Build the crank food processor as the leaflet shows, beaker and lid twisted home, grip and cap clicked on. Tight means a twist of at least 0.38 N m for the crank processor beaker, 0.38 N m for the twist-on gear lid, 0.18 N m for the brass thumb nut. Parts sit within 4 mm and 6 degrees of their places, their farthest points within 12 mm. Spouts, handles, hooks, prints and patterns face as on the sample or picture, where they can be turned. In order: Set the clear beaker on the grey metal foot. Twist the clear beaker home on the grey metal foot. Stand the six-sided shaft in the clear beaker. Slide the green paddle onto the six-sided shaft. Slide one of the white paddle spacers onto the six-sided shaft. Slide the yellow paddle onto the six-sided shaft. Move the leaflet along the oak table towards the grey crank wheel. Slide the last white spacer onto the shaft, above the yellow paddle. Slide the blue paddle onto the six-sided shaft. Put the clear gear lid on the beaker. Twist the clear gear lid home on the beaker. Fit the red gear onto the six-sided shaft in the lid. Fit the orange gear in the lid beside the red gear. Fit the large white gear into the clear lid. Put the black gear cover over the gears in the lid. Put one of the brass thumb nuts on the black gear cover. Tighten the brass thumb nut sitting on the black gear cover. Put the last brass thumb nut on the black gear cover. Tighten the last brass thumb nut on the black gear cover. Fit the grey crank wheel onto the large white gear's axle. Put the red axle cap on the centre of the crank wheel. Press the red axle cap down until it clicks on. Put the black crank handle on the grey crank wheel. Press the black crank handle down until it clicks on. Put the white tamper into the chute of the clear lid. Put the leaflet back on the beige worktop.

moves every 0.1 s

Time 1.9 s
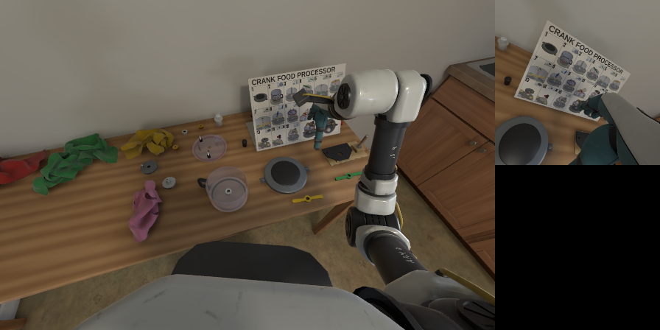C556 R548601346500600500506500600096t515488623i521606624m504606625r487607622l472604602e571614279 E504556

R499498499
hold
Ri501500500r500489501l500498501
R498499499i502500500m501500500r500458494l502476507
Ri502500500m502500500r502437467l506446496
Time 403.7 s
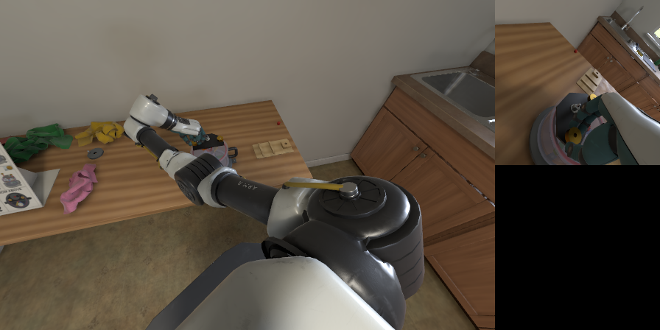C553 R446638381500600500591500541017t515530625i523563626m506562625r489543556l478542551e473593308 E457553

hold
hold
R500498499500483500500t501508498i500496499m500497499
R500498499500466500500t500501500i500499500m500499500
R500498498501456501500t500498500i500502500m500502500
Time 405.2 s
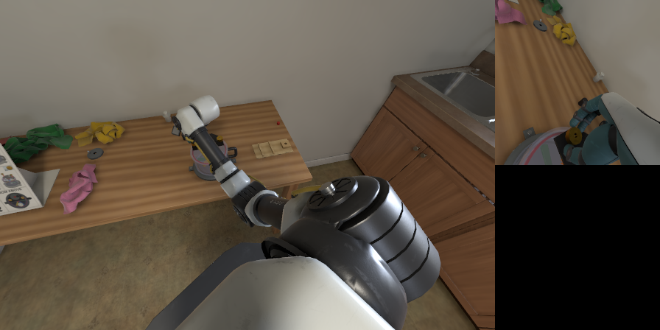C553 R445638381501600501418500557027t516526625i524567626m506568626r490541564l478540557e504619306 E457553

R500498498499445500500r500500502
R501498499499445501500r500500501l501500501
R501498499499446501500
R500497499499450500500
R500497498499459500500l500499501
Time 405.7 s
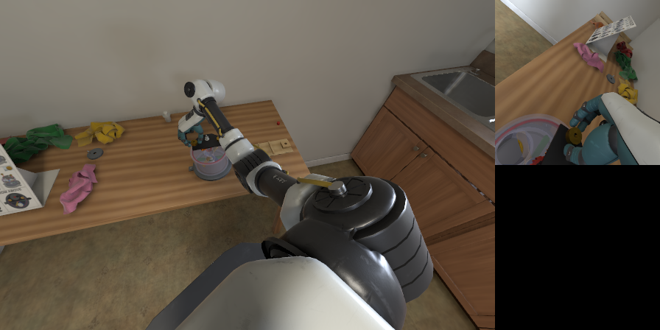C553 R445638381500600501406500467026t516526625i524567626m506568626r490540566l479540558e503603323 E457553

R500498498499468500500
R501498498500471500500
R501497497500478500500
R500497497500489500500
hold
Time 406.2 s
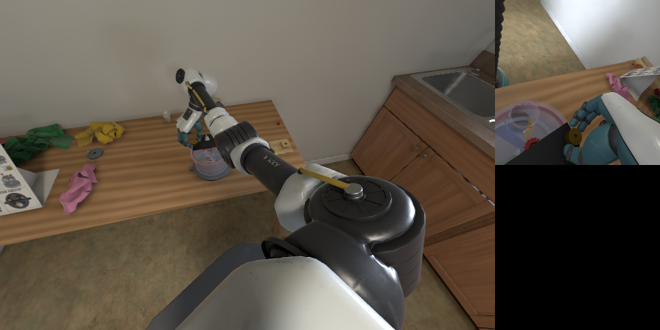C553 R445638381500600499428500430026t516526625i524567626m506568626r490540566l478539559e493587329 E457553

hold
hold
R501498498500502500500t499506500i500493500m500495500
R500499498500504500500
R500499498501505500500t500506500i500493500m500494500
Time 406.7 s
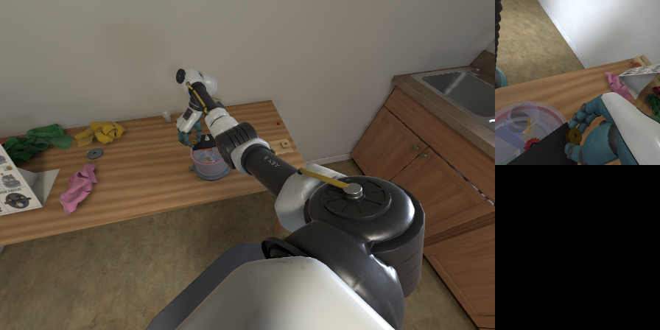C553 R445638381500600500426500433020t515529625i524563626m506564626r490540566l478539559e494588329 E457553

R500499498501508500500t500500499i500498499m500494500
R501499498500518500500t500504499i499495499m500499500
R501499499500528500500t501511497i499493498m500498498r500500499
R501499498500535500500t502516496i499491498m500495497r500500497l501501498
R501499498500543500500t503519495i498490497m500492497
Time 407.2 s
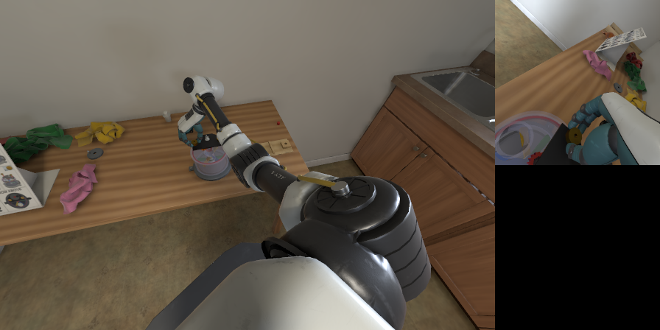C553 R445638381500600500407500463018t513529625i525562626m506563626r490540565l478539559e502602324 E457553

R500499498500550500500t504518495m500492497r500500497l501501497
R500498498500553500500t505517495r500500497
R500498498500553500500i498489496l500500498
R500499498501553500500r500500497l500500498
R500499498501554500500
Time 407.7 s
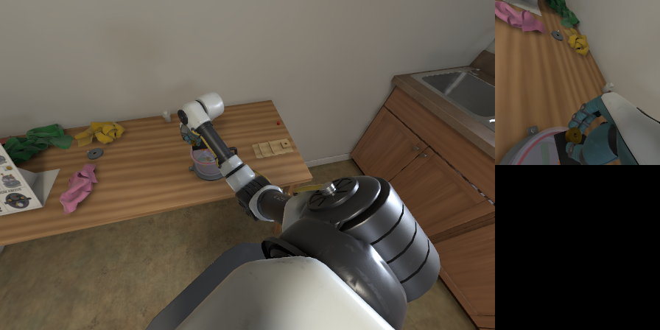C553 R445638381500600500419500559017t514531625i524562626m506563626r490540560l479540555e506618308 E457553

R500498498500554499500r500501497l500501498
R499498499500554499500
R499498499500554499500r500501498l500501498
R500498498501553499500
R500498498500554498500r500501498l500501498
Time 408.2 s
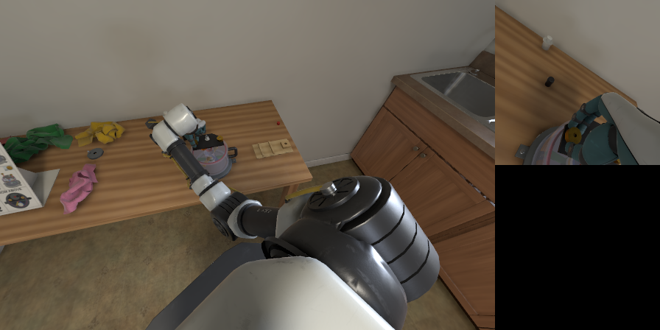C553 R446638381499600500500500600017t515530625i525563626m506562626r490541557l478541552e491618295 E457553

R499498498500554499500t503514496i498490497m499494497
R499498499500554499500t503512497m499495498r499501499
R500498499500553499500t503514496
R500498499500549499500t503516496i498489497m500494498
R500498499501545500500t503517495m500494497r500501500
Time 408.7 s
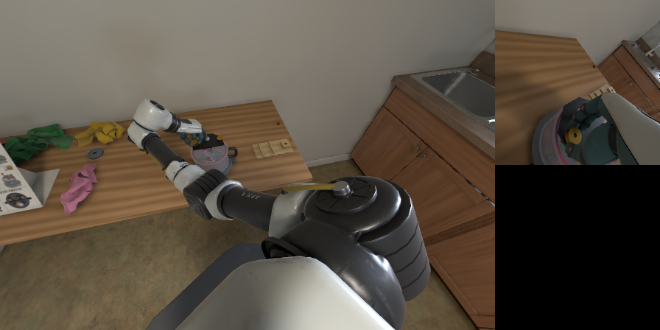C553 R446638381500600500579500561017t515530625i525562626m506562625r490542556l478542551e477602302 E457553

R501498499501534500500
R501498498500519500500t504517495
hold
Rt504515496i498490497m500495498
Rt504513497i498491498m500496499
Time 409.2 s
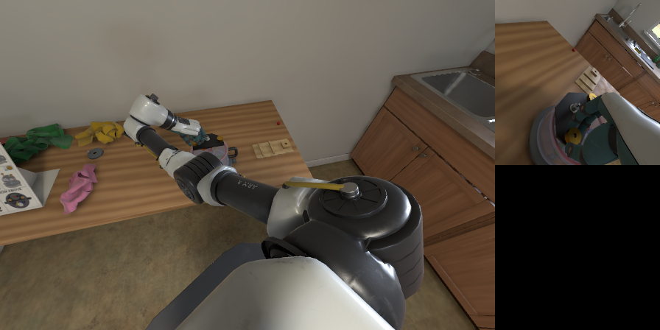C553 R446638381500600500592500540017t515529625i525562626m506561625r490543556l478542551e473593308 E457553

R500498499500498500500t503510498i498493498m500497499
R500498499500485500500t501504499i499497499m500499499
R500498499500469500500t499500500i500501500m500501500
R500499498500458500500t499498500i500503500m500503500
R500499498501451500500t499496500i500505500m500505500
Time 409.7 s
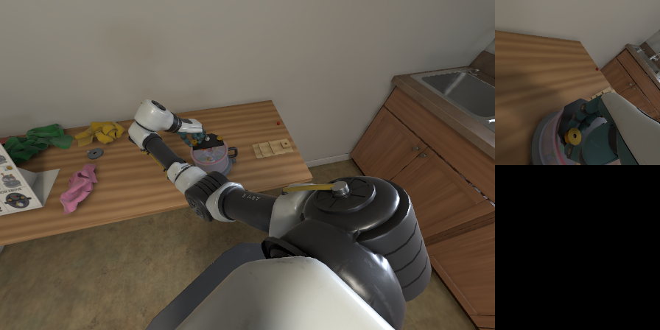C553 R446638381500600499565500576022t515527625i524565627m506564625r490543556l478542551e477604302 E457553

R500499498500447500500t500496499i500507499m500506500r500500503l500499501
R500498498500446500500t500499499i500504499m500505500r500499504l501498505
R500498499500445500500i499501499m500501500r500496505l500498504
R500498499501445500500i499498500r500498505l501498506
R501498499501446500500t500501500r500500504
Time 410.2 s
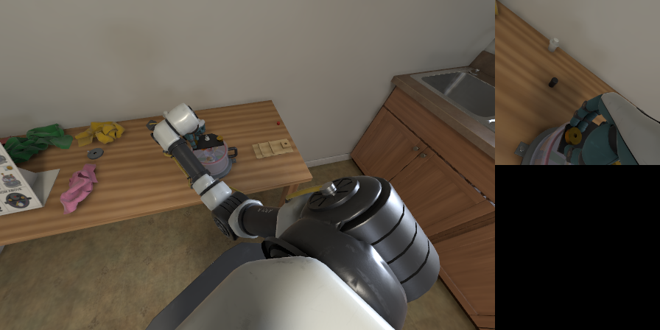C553 R446638381500600500475500597028t515525624i524568626m506568625r490540562l478539557e492618296 E457553

R500498498500446500500i500499500r500501503l501500504
R500498498499445500500r500500502
R500498499499445500500
R500498499499445500500r500499501
R500498499499444501500
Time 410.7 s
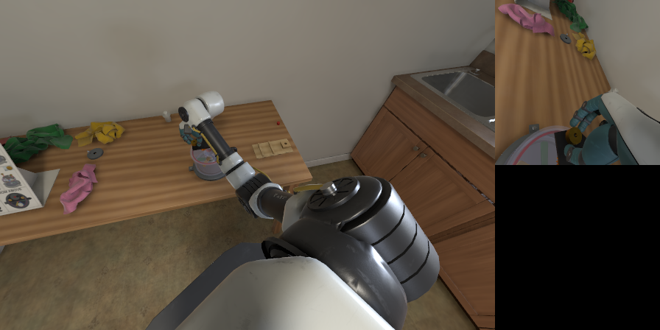C553 R445638381501600500406501533027t515526624i524567626m506568625r490540565l479539560e506617309 E457553

R500498498499445501500m501500500r500500501
R500498499499446500500
R500497498499449500500
R500497498499458501500
R501497498500467500500
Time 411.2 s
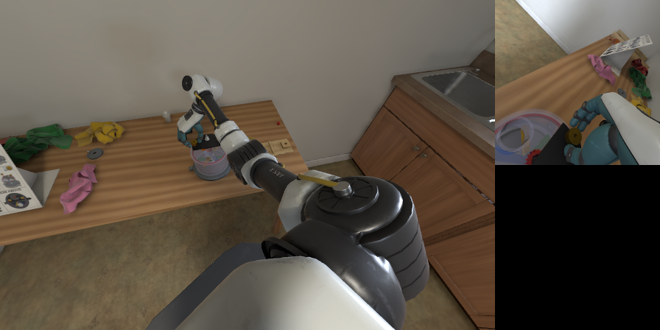C553 R445638381500600500410500456027t515526624i524568626m507568625r490540566l479539560e501599325 E457553

R501498499500471500500
R501497498500477500500
R500497497500488500500
hold
hold
hold
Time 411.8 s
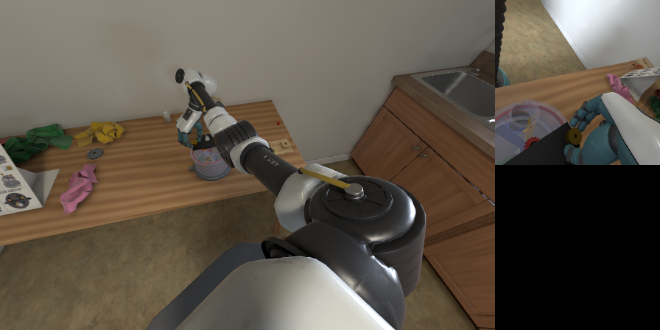C553 R445638381500600500428500430027t515526624i524568626m507568625r490540566l479539560e493587329 E457553

R501498498500502500500t500505500i500494500m500496500
R500499498501504500500
R500499498501505500500t500505500i500494500m500496500
R500498498500507500500t500499500i500499499m500495500
R501498499500518500500t500503499i500497499m500499500
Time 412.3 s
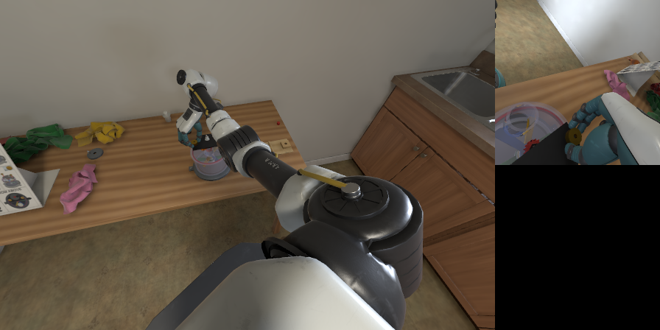C553 R445638381500600500424500435020t515528625i524563626m507564625r490540566l479539560e495591328 E457553

R501499499500529500500t501509498i499495499m499498499r500500498l500500499
R501499498500536500500t502515496i499492498m499496498r500500497l500500497
R500499498500542500500t503515496i498491497m499494497l501500497
R500499498500549500500i498490497m500493497r500500497
R500498498500553500500t504514496r500500497l501501498
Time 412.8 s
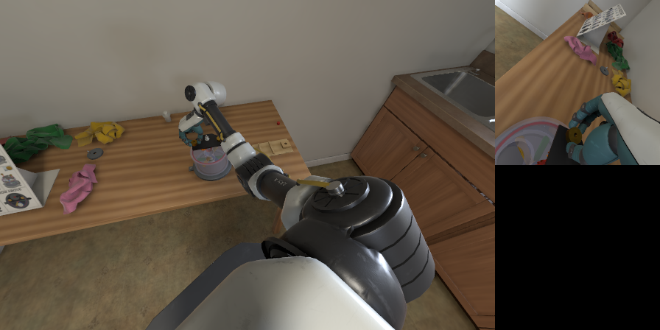C553 R445638381501600500400501496017t513531624i524563626m506563625r490540563l479539557e507610318 E457553

R500498498501553500500m500494498l500500498
R499499498501554500500r500500497l500500498
R499498498501554500500l500500498
R500498498500554500500r500501497l500501498
R500498499500554500500
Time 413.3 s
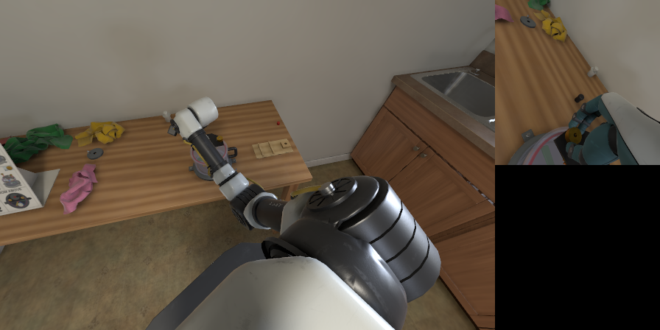C553 R445638381499600500439500579017t514531624i524563626m506563625r490540559l479540553e501620301 E457553

R500499499500554499500r500501498l500501498
R500498499500554499500t503512497i498491497m500496498
R499498499500554499500t503511497r500501499l500501498
R499498499500553499500t502510498i498492498m500497499
R500498498500553499500r499501499
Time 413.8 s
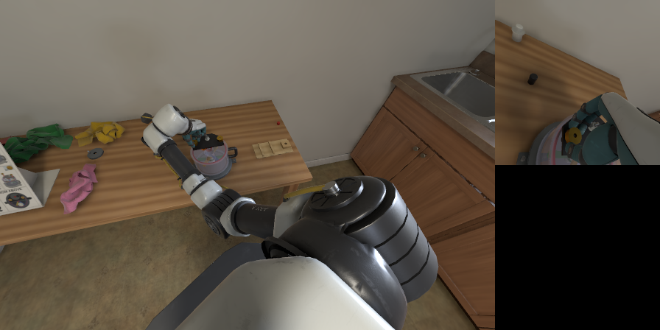C553 R446638381499600499529501596018t515530624i524563626m506562625r490542557l478542551e485613296 E457553

R500498498501552499500t503512497i499492498r499501499
R500498499501549499500t503514496i499491497m500496498
R500498499500545500500t503515495i499490497m500495498
R501498499500534500500r500501500
R501498499500519500500
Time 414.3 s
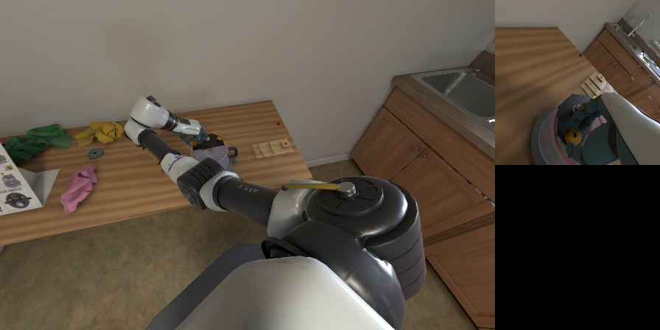C553 R446638381500600500589500545017t514530624i525562626m506562625r490543556l478542551e474595307 E457553

Rt504515496
hold
Rt504513497i498492498m500496499
R500498499500498500500t503509498i498495498m500498499
R500498499500485500500t501504499i499498499m500499499
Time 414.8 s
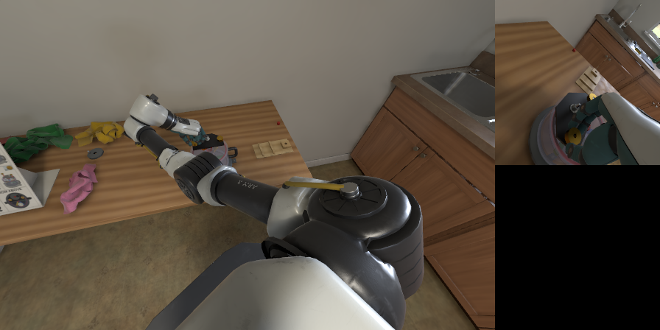C553 R446638381500600500591500541018t514529624i524562626m506562625r490543556l478542551e473593308 E457553

R500498499500469500500t500499500i500501500m500501500
R500498498500458500500t500497500i501503500m500503500
R500498498500452500500t500497500i501504500m500504500
R500499498500448500500
R501499498501446500500m500502500
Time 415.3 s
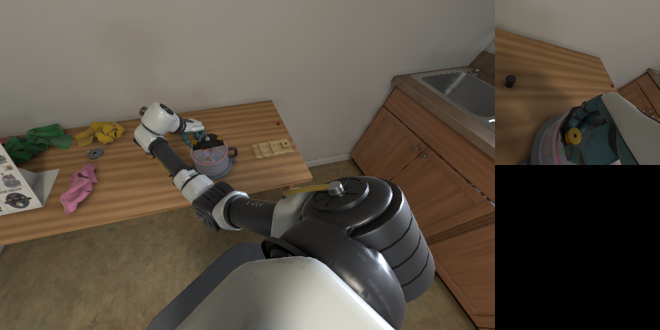C553 R445638381500600499541501591026t514526625i525566626m506566625r490543556l478542551e483611297 E457553

R501498498501445500500i499502500r500498503l500498504
R500498499500445500500t500501500i499501500r500499503l500499503
R500498499500446500500r500498506l501498506
R500498499500446500500l501499503
R500498498500445500500t501500500l500500503
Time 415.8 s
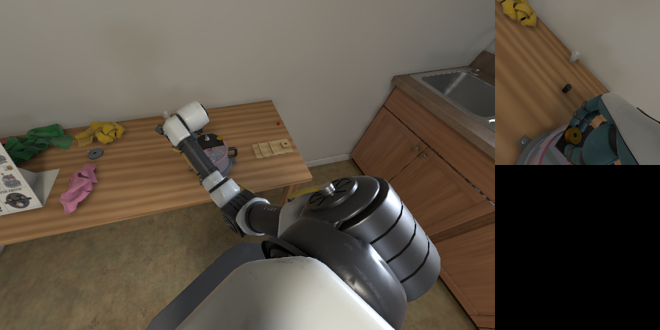C553 R446638381501600500448500585026t514526624i524568626m506567625r490541562l478539556e498620299 E457553

R500498498500445500500r500500502l500500502
R500498498499445500500r500500502
R500498499499446500500r500500502l501500502
R500498499499445500500r500500502
R500498499499445500500l501500501
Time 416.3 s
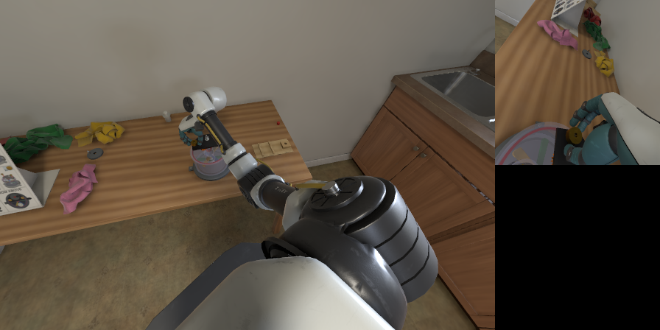C553 R445638381501600501400501505026t515526625i524568626m506567625r490541565l479540559e507612316 E457553

R500497499499449501500
R500497498499458501500
R501497498500467500500
R501498498500471499500
R500497498500478500500
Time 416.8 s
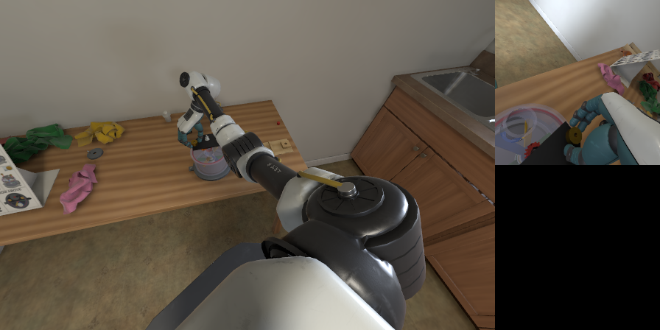C553 R446638381500600500421500438026t515526625i524568626m506567625r490541566l479539559e496592327 E457553

R500497497500488500500
hold
R501498498
hold
Rt500505500i500494500m500496501
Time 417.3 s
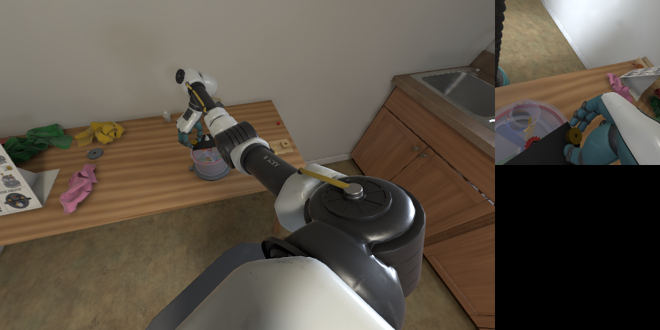C553 R445638381500600500428500430026t515526625i524568626m506567625r490541566l479539559e493587329 E457553

R500498498500502500500
R500499498500503500500t500505500i500493500m500495500
R501499498500505500500t500501499i499498499m500499499
R501499498500508500500t500507498i499496498m500497498
R501499499500518500500t501512497i498494498m500495498r500500497l500500497
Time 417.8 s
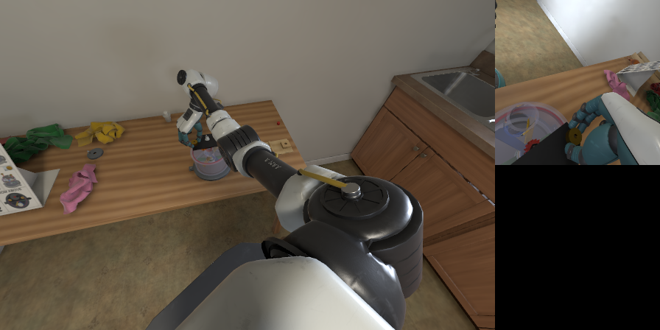C553 R445638381500600500423500436020t515529624i524563626m506564625r490541566l479539559e495591328 E457553

R500498499500528500500t502515496i499492498m500493498
R500498498500535500500r500500497
R500499498501543500500m499493497r500500497l501501498
R500499498501550500500l501501498
R500498498500553500500r500500497l501501498
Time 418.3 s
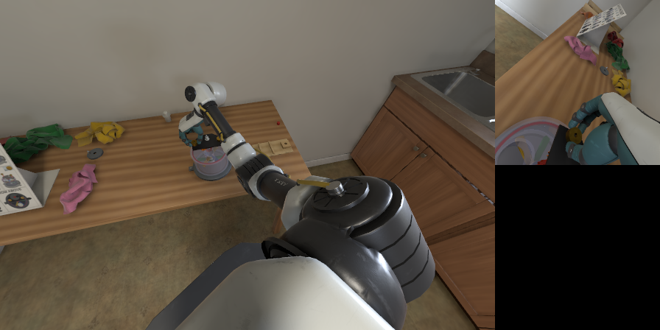C553 R445638381501600500400501496017t515531624i525563626m506563625r490541561l479540555e507610318 E457553

R500498499500554501500t503513496l500500498
R499498499500553500500r500501497l500500498
R500498499500553500500
R500498499500554500500i498491497m500494498r500501498l500501498
R500498499501554499500
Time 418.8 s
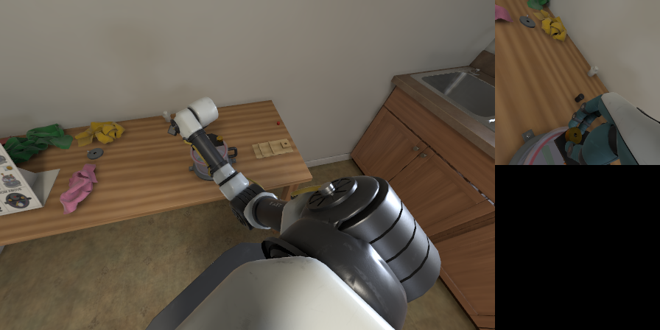C553 R445638381499600499439500579017t516531624i525563626m506563625r490542558l479541552e501620301 E457553

R500498499501553499500
R500498499500553499500t501514496m500495498r499501499l500501499
R500498499500554499500
R500498499500554499500
R501498499501554499500
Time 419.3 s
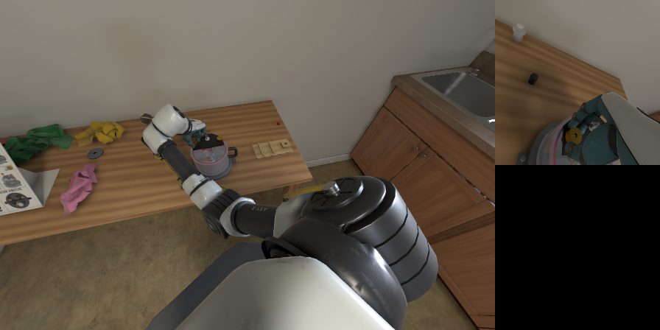C553 R445638381500600499529501596017t515530624i525562625m506562625r490542556l478542551e485613296 E457553

R501498499501553500500
R501498499500549500500
R501498499500544500500
R501498499500535500500
R501498498500518500500
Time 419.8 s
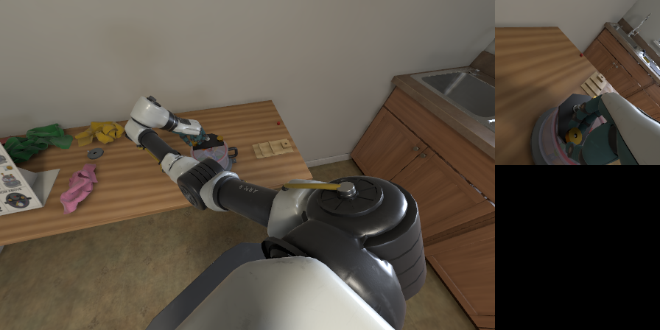C553 R446638381500600500589500545017t515530624i524562625m506562625r490542556l478542551e474595307 E457553

R501498498500506500500
hold
hold
R501498499500483500500t502511497i498494498m500496499
R501498499500466500500t501504499i499498499m500499499
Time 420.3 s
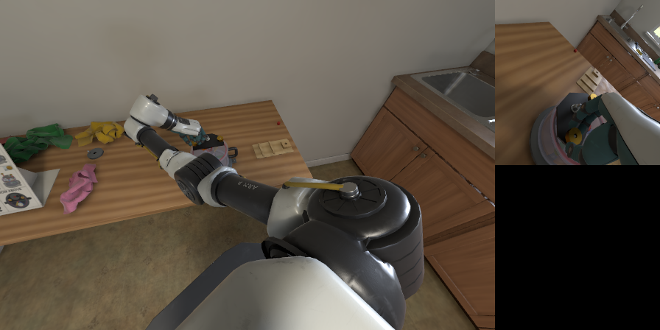C553 R446638381500600500588500547017t515530624i524562625m506562625r490542556l478542551e474595306 E457553

R501498498500456500500t500499500i500501500m500501500
R500498498500451500500t499497500i501503500m500504500
R500498499501446500500t498497500i500503500m500504500
R500499499501445500500
R500499498501445500500
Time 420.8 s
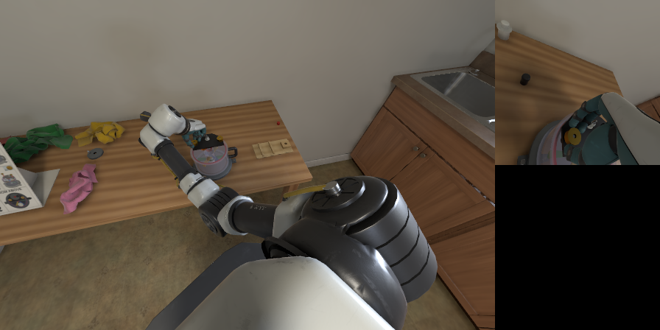C553 R446638381500600500521500598025t515526624i524566625m506566625r490542556l478542551e486615296 E457553

R500498498500445500500i500501500r500499502l500499501
R500498499500446500500i500501500m500501500l500498503
R500498499500445500500r500498506l501498506
R500499498500445500500r500499504l501499503
R500498498500445500500
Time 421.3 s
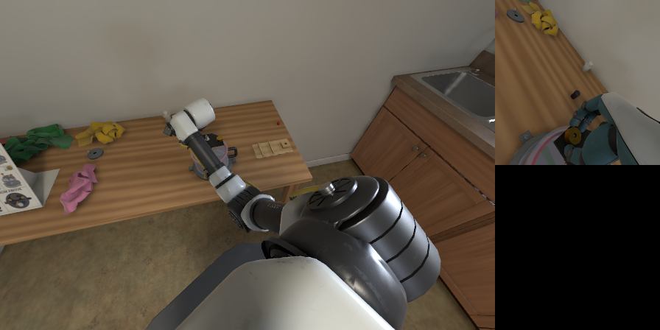C553 R445638381501600500431500573026t515526624i524567625m506567625r490540561l478540556e502620302 E457553

R500498498499445500500r500500502l500500502
R500498499499445500500l500500502
R500498499499445501500r500500502
R500498498499445501500r500500502l500500502
R500498498499450500500r500500502
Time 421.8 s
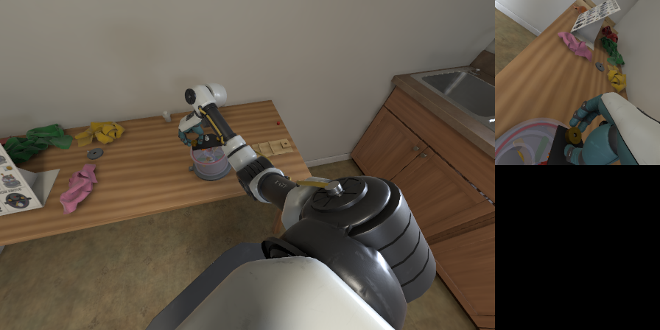C553 R445638381500600501401500484027t515526624i524567625m506567625r490540564l478540558e505608320 E457553

R500497498499459500500r500500502l501500501
R500497498499467500500l501499501
R501498498500471500500
R501498498500479500500
R500497497500489500500
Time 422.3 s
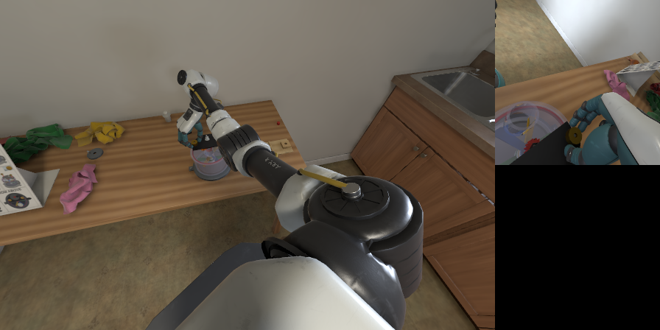C553 R445638381500600500426500432027t515526624i524567625m506567625r490540566l479539560e494588329 E457553

hold
hold
Rt500502500i499499500
R501499498501502500500t500505500i499495500m501496501
R500499498501504500500t500505500i500495500
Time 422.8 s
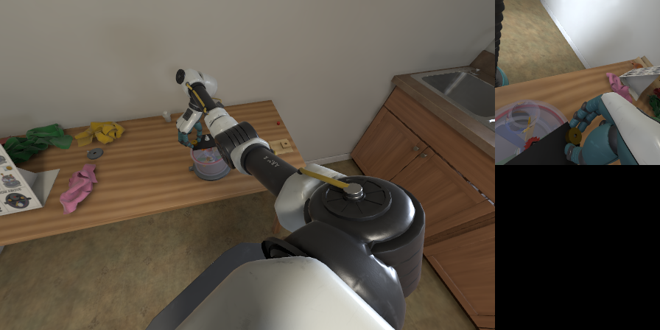C553 R445638381500600500427500431022t515529625i523565626m506566626r490540566l479539560e494588329 E457553

R501499498500505500500t500505500i500495500m500495500
R501498498500507500500t500502499i500499499m500499499
R501499499500518500500t501507498i499497499m500497498r500500499l500500499
R500499499500529500500t502512496i499494498m500494497r500500497l501500497
R500498498500535500500t503514496i499492498m499493498
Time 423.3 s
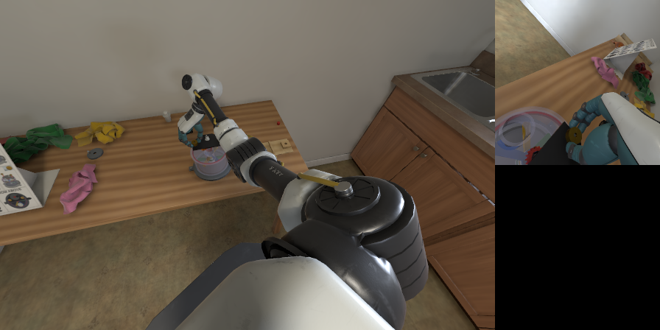C553 R446638381500600500410500457018t514531624i524564625m507563625r490540564l479539558e500598325 E457553

R500498498500542500500r500500497l501501497
R500498498500549500500t503511497m500495498r500500497l501500497
R500498498500553500500l500500498
R500498498500554500500t503512497r500500497l500500498
R499498498501554500500t503513496i498492497m500495498l500500498
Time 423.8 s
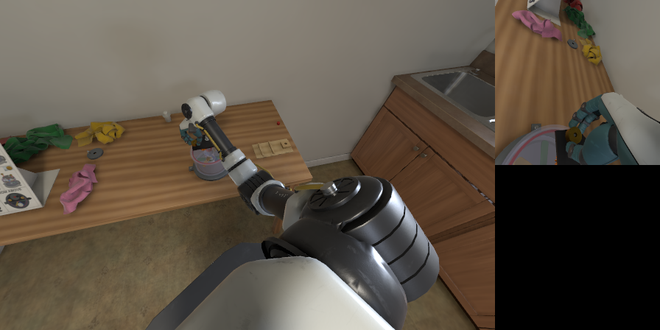C553 R445638381500600500410500543018t514531624i524564625m507563625r490540560l479539554e508616311 E457553

R499498498501553500500r500501497l500501498
R499498498500553500500l500501498
R499498499500554500500
R500498499500554499500r500501499l500501499
R500498499500554499500
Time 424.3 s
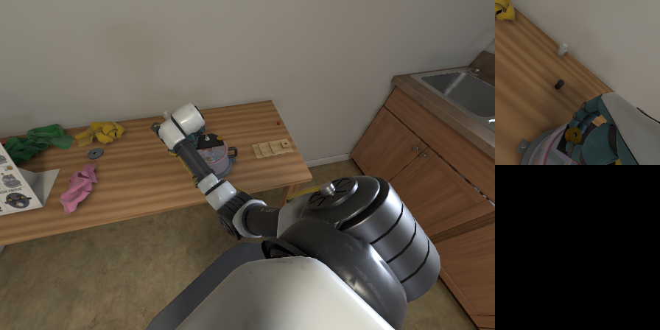C553 R446638381499600499482500598018t515531624i524564625m507563625r490541557l478541552e494619296 E457553

R499498499500554499500t502511497i499493498m499496499r500501499l500501499
R499498499500553499500t502509498i499494499m499497499r500501499
R500497499500554499500t502511497i499493498
R500497499500553499500t503512497m500496499r499501499
R500498499501548499500t503514496i498492498
